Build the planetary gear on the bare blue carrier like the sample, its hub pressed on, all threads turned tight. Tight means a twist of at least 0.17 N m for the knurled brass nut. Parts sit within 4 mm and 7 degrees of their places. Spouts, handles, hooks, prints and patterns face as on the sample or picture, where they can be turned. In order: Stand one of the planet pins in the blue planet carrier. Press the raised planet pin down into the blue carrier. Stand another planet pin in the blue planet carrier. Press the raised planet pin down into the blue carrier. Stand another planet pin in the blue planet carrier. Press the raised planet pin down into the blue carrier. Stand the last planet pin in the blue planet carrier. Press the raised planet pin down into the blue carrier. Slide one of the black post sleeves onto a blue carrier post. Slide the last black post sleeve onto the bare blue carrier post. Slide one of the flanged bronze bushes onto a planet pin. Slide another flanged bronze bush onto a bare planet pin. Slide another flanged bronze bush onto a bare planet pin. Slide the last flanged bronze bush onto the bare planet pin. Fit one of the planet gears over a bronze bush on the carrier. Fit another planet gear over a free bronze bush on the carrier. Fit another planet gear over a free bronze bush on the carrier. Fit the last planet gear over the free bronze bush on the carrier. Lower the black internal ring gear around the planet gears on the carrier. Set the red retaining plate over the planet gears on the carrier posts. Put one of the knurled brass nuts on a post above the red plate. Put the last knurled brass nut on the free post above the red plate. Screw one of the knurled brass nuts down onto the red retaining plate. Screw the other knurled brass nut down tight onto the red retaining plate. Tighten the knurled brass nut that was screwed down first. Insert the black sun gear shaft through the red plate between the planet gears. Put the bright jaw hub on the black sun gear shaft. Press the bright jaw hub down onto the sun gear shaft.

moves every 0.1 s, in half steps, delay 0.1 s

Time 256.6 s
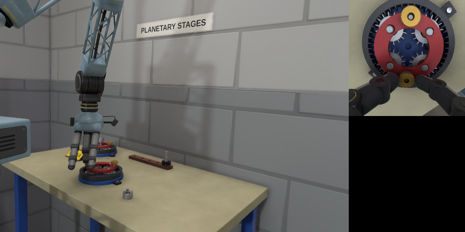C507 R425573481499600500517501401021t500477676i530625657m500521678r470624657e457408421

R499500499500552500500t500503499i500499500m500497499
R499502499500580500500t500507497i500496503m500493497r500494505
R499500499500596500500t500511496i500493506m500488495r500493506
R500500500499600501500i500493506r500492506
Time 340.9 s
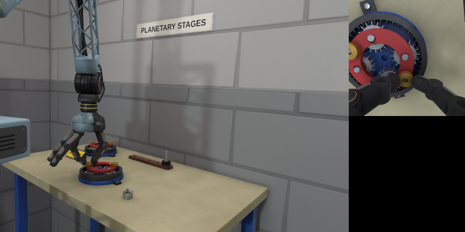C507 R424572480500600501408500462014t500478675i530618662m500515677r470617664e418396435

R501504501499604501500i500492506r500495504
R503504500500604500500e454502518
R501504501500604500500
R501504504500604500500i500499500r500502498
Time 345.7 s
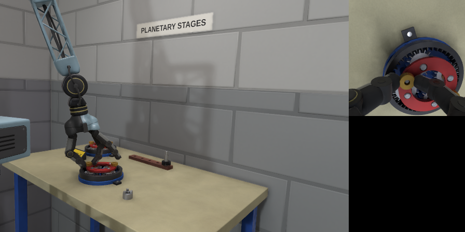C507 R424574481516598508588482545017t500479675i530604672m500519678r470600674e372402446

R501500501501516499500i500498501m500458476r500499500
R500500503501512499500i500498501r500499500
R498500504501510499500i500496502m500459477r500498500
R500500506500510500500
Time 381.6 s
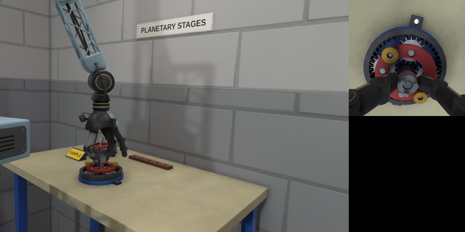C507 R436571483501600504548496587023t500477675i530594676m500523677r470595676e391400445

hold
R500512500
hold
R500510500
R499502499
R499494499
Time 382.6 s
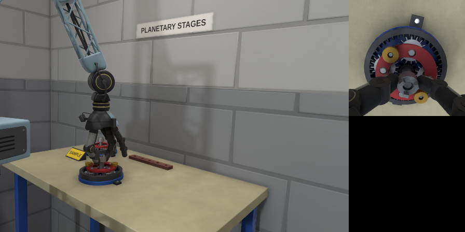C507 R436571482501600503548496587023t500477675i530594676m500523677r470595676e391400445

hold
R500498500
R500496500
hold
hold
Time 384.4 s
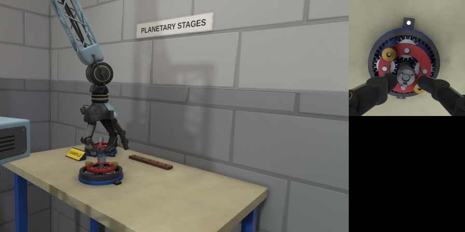C507 R435562483503600505561494579030t500473675i530596675m500526677r470597675e384396439

Rt500498501i500517490m500501501r500520488
Ri500517488r500516489
Rt500501501i500513490m500500501r500512490
Rt500504500m500496500
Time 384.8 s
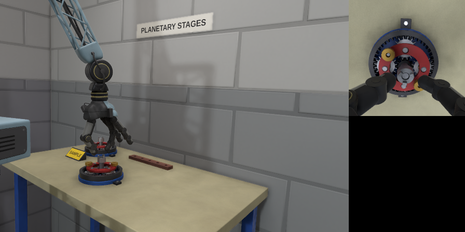C507 R435562483503600505562494578033t500471676i530618662m500527678r470620662e383396439

Rt500505500m500495500r500503497
Rt500505500m500495500
Rt500505500m500495500
Rt500505500m500495500
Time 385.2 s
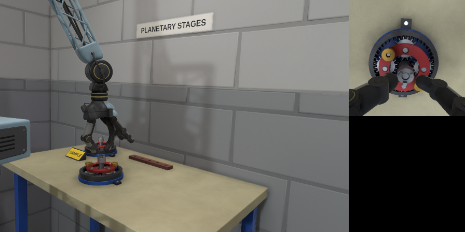C507 R435562483503600505562494578023t500476676i530625657m500522678r470621660e383396440

Rt500505500m500495500
Rt500505500m500495500
Rt500505500m500495500
Rt500505500m500495500
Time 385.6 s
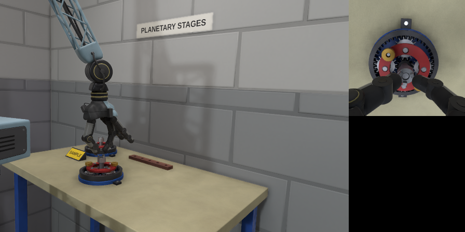C507 R435562483503600505562494578012t500482676i530625657m500517678r470621660e383396440

Rt500505500m500495500
Rt500505500m500494500
Rt500505500m500494500
Rt500505500
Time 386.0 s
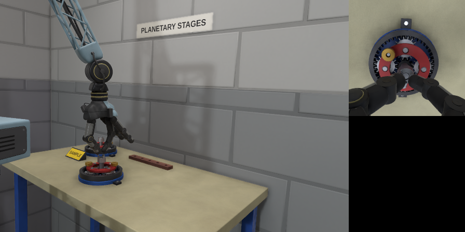C507 R435562483503600505562494578000t500487676i530625657m500510678r470621660e383396440

Rt500503499i500499501m500495498r500503497
R500502500t500504498i500495504m500494497r500500499
Ri500494505m500493497r500498501
Rt500503499i500493506m500494498r500498501
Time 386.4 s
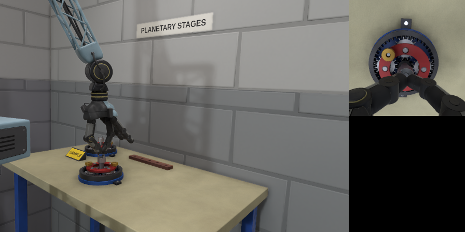C507 R435562483503600505562494578000t500489676i530622659m500508678r470619662e384396440

Ri500492506r500501500
Rr500502498
R500502500m500495498
Ri500497502r500499501
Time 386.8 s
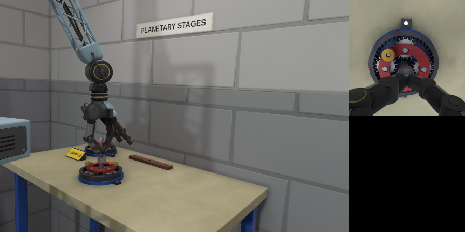C507 R435562483503600505562494578000t500489676i530613666m500508678r470616664e384396440

Rr500495503
Rt500503499r500496503
R500502500r500499501
Rt500502499m500496498r500498501
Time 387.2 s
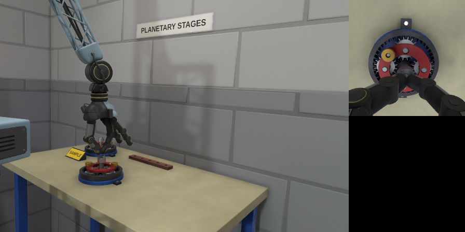C507 R435562483503600505562494578000t500489676i530611667m500508678r470613667e384396440

R500502500r500499500
R500508500r500501499
R501516499r500499500
R501522499t500503498m500494497r500499501e501514518
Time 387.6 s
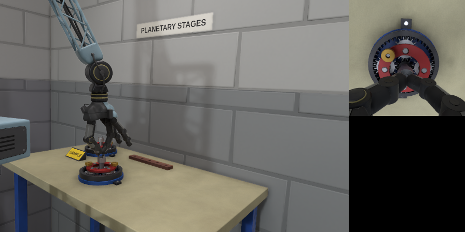C507 R435563483503600505562494578000t500489675i530611667m500509678r470613666e384397441

R500526500t500506497i500497502m500489495r500495503e502516520
R501528501t500506498i500493504m500488495r500492505e506514519
R504528502i500492505r500492505e511514517
R506528503500500497500i500492505m500487495r500492505e511512515
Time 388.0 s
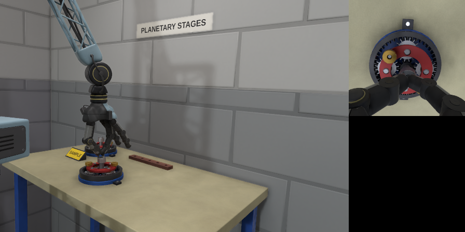C507 R435564483503600505562495578000t500491673i530607670m500509678r470606670e383397442

R504528504t500505500i500492504r500493504
Rt500506500
Ri500496502r500497501
R504526504i500496502r500497501
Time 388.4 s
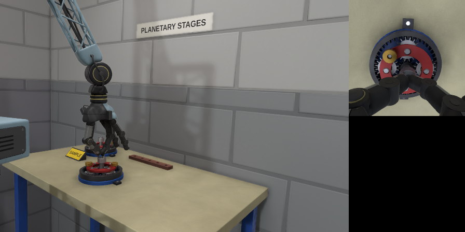C507 R435564483503600504562495578000t500492673i530598675m500509678r470599675e383397442

R504518504r500497501
R506506503t500505500i500498501
R504488502t500499501i500507496m500494497r500506497
R504468502t500489501i500517491m500507499r500519489
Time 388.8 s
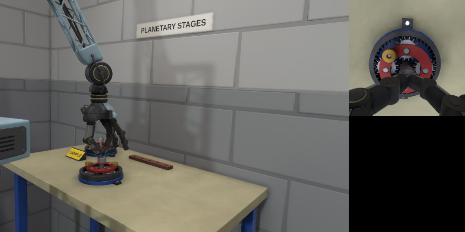C507 R435563483503600504562495578000t500491675i530595676m500509678r470596676e383397441

R500446500t500482501i500522486m500517500r500522486
R500436500t500483501i500520486m500517501
R500438500i500514489m500512501r500513490
R500442500i500509493r500508494
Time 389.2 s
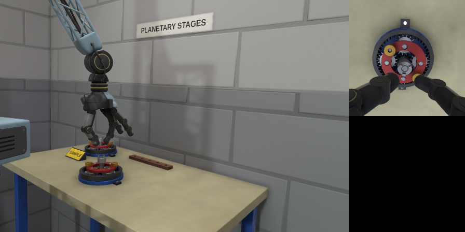C507 R435552483504600505562494578026t500475676i530619662m500524678r470617663e380392434

R500448500r500506496e482480465
R500456500i500501499e484484471
R500470500e491490481
R501480501
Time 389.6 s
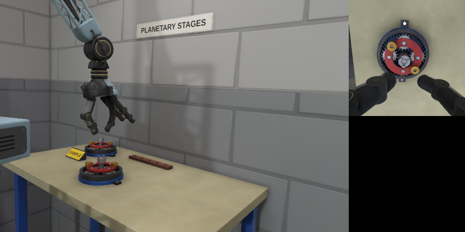C507 R435541483504600505562494578032t500471676i530624657m500526678r470624658e376387425

hold
hold
hold
hold
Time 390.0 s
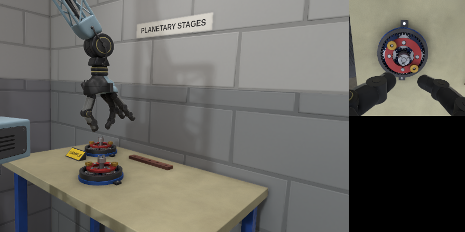C507 R435540483504600505562494578032t500471676i530624657m500526678r470624658e376387424

R501518499t500499500m500501500
R501540499499500501500t500495500m500505500
R503572497
R503594497499500501500
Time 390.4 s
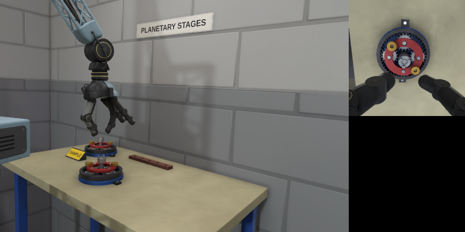C507 R435546483503600504562495578037t500469676i530625657m500529678r470624658e377388427

R503600497499502501500e532550576
R503590500e534546567
R501564499501500501500e529532544
R501538499t500503500m500498500e523520525
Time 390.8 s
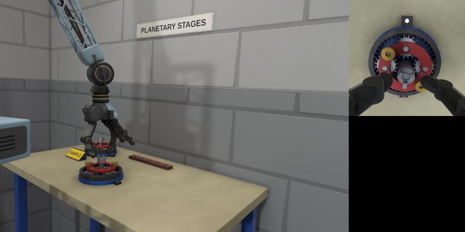C507 R436567483502600503563496578041t500467676i530625657m500531678r470624658e384399444

R501518499t500506500m500494500e514508512
R500510500e507504505
Rt500506500m500494500e504502502
Rt500506500m500494500
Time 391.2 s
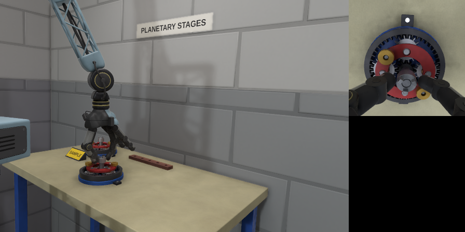C507 R436570483502600503563496578030t500472676i530625657m500525678r470624658e386401446

Rt500506500m500494500
Rt500503499m500495498
Rt500508497i500495504m500486495r500498502
Rt500514495i500493506m500478491r500494505
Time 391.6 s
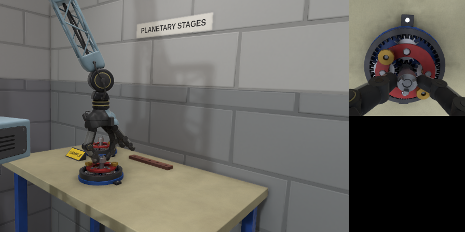C507 R436570483502600503563496578027t500474677i530624657m500524679r470623658e386401446

R500500500t500516494i500492506m500476490r500491507
Rt500517494i500492506r500491507
Ri500492506m500476491r500492506
R500500500500494500500t500516494i500492505r500492505
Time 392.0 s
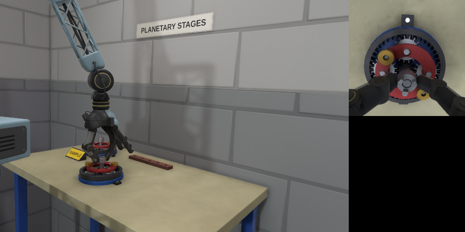C507 R436570483502600503563496578024t500475676i530614665m500523678r470613667e386401446

R500500500500490500500i500492505r500492505
R500500500500488500500i500492505r500493504
R500500500500488500500i500492505r500492504
R500498500500492500500i500492505r500493504
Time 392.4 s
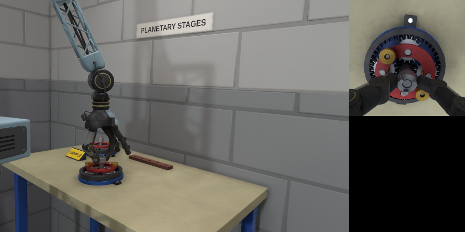C507 R436570483502600503556496583024t500476676i530604672m500523678r470603672e388400446

Ri500492504r500494503
R500496500i500494503r500495502
hold
Ri500497501r500497501
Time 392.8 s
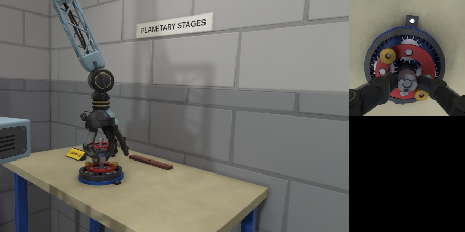C507 R436569483502600503555496583024t500476676i530596676m500523678r470596676e388400445

hold
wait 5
R500500497
Rt500512496m500481493
Rt500504499m500493498
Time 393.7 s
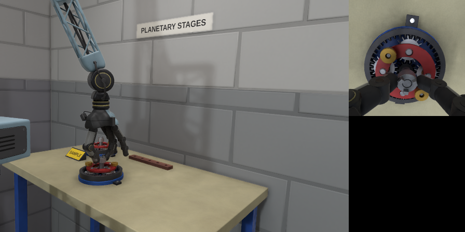C507 R436570482502600503555496583024t500476676i530594676m500523678r470595676e388400445

R500496500t500499500m500501500
R500488500
R500478500t500499500
R500464500m500500499
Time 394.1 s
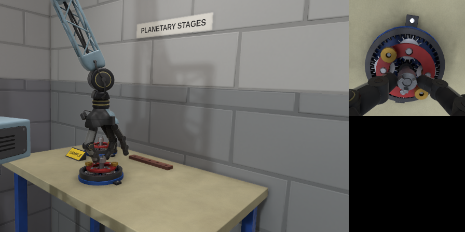C507 R436567483502600504555496583028t500474676i530594676m500525678r470595676e387399444

R499454499t500497500m500502500
R501446499t500494500i500513494m500506500r500512494
R500440500t500491500i500517491m500509500r500520489
R500438500t500489500i500517490m500511500r500520488
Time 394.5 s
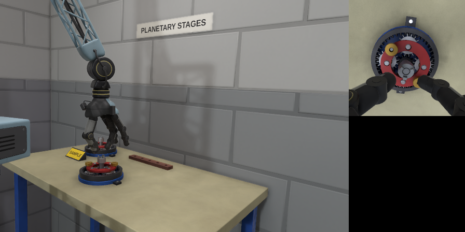C507 R436556482502600504555496583037t500469676i530604672m500529678r470605671e383393436

R500440500t500488500i500516489m500511500r500516489
R500448500i500514490r500511491
R501458501i500510492r500507494
R500470500i500505495r500504496
